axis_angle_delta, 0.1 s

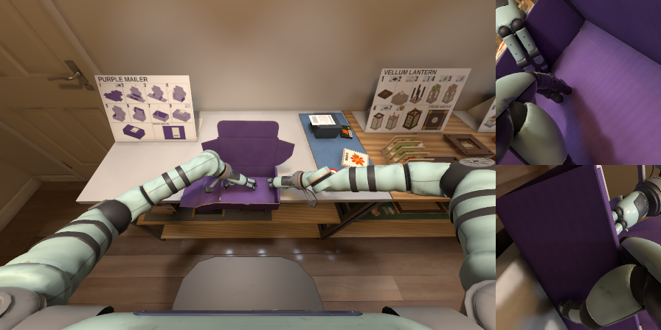R 448 -111 822, 43 13 -89, 4 99 16, 7, tips 11 30 104, 17 49 104, 3 50 105. L 440 34 805, 7 -1 -100, 1 100 -1, 81, tips 12 20 97, 17 -99 98, 2 -99 97. Base. Head 0 49. Camera 106 0 1411, 60 0 -80, 0 -100 0

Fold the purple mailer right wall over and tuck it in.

right position: 0.1 0.1 -0.9; rotation: -0.74 0.46 0.49 0.2; gripper: 0.1; thumb: 0.4 0.8 -0.2; index: 0.0 0.0 0.0; middle: 0.0 -0.1 0.0
left position: -0.1 0.1 -1.2; rotation: 0.95 0.30 0.02 1.6; thumb: 0.1 -0.3 0.1; index: 0.0 0.2 0.1; middle: 0.1 0.1 0.2
base: 0.0 0.0 0.0
